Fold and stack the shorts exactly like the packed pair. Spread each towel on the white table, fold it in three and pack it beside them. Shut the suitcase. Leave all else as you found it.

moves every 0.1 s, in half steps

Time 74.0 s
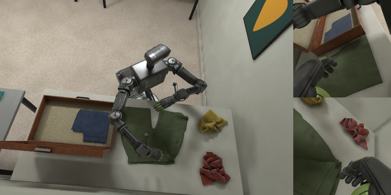C565 R541846294500600500599500488061t515509625i521585626m504584626r487585622l473587609e469810350 L560833386499600500597500526096t514531613i521375611m504378614r487380612l470387596e639819428

Lm500491494r500489493
Ll499494493
R500498502t500502500i500496500m500495500r500495500l500496500 L499502504t500496503i500504504m500505504r500504504l501502502
R500510500 L493522507498508500500t500496505m500505505l501502503
R500524498i500496500m500495500r500495500l500496500 L487546510498516500500t500496504i500505504m500505504r500505504e499524496
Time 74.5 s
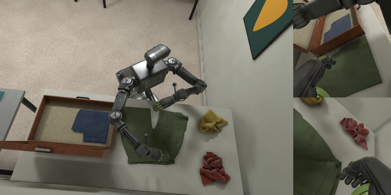C565 R541847294500600500599500488056t515510625i521582626m504580626r487581622l473583609e469810350 L559835387499600500597501524096t515533610i521374610m504374612r487373608l470379588e639820428

R499534496498498502500t500503500i500496500l500497500e504512497 L482562513500522500500t500496503i500504503m500503502r500503503l501502502
R499538494e506508497 L478570517500524500500t500498500i500502501m500501500r500502502
R501538496500496500500r500499500 L476572517500526500500t500493504i500505503m500503501
R501538496t500503500 L476572517500526500500t500499501i500499500m500499500
R501534496500498500500t500504499i500497499m500498499 L480564515498524500500t500496502i500502501m500502501
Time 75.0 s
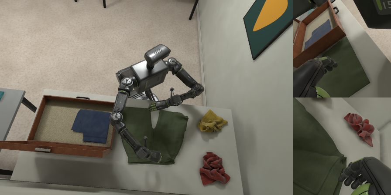C565 R541857292500600500600500490050t515513625i521578626m504578626r487578622l473580609e471814349 L553854390500600500600500501096t515527614i521379614m504377614r487376611l471381590e636832426

R499528496t500503500i500500499m500499500 L483554512498520500500t500503499i500499500m500500501
R500516500t500501500i500501500 L491530509500512500500t500500501i500502501m500501500
R500502502m500501500 Lt500494504i500505503m500502501
Lt500501498i500501500m500501500
Lt500503498i500498499m500499500
